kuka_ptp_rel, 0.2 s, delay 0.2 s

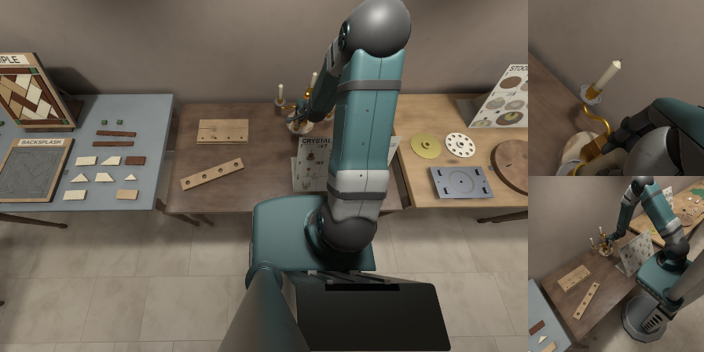R joints 0 44 122 -26 -1, 568 15 228, 5 -1 -100, 100 1 5, 14, tips 16 31 124, 24 61 125, 7 60 126. Torso joints 823. Base. Head 0 69. Camera -4 173 988, 36 0 -93, 0 -100 0

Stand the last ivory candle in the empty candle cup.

GRIP(23.7)
SET_thumb({thumb_x 0.0, thumb_y -5.1, thumb_z 0.3})
SET_index({index_x 0.2, index_y 4.5, index_z 0.2})
SET_middle({middle_x 0.0, middle_y 4.6, middle_z 0.3})
